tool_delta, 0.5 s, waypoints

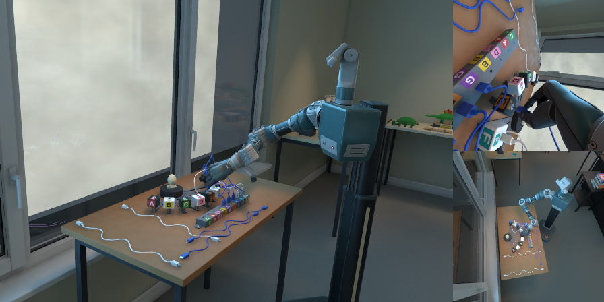R -35 605 1648, -50 69 52, -68 6 -73, 1, tips 19 35 125, 16 57 126, 6 45 63, -10 44 55, -22 42 50. Base. Camera 714, 2 26 96, 100 -7 0

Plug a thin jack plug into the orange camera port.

R500503506500500500499t498513496i503485495m500500500r500499501l501500500 B500500500
